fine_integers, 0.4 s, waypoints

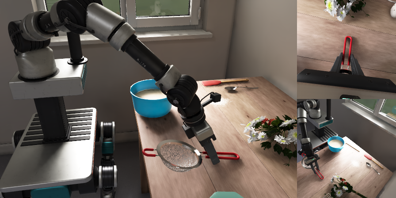R 413 600 24, 2 42 -91, 100 5 4, 31. Camera 988 308 579, -87 12 -48, 15 99 -1
41282,59956,2386,-19320,-20506,-4695,3050

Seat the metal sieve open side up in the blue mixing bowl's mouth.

39584,59996,9074,-18664,-20625,-4653,11
